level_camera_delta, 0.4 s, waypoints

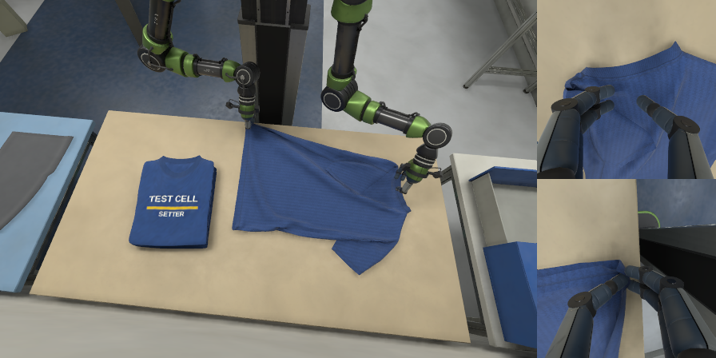R -73 890 648, 2 99 17, 11 -17 98, 0, tips 0 -7 144, 12 6 145, -12 7 146. L 505 876 361, 0 100 0, -32 0 -95, 30, tips 0 23 145, 12 -24 146, -12 -24 146. Base. Camera 942, 1 92 39, 100 -1 0

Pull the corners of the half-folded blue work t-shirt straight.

R500500500t500507497i500495498m500495498 L498512561500498500500t500501501i500502500m500502500
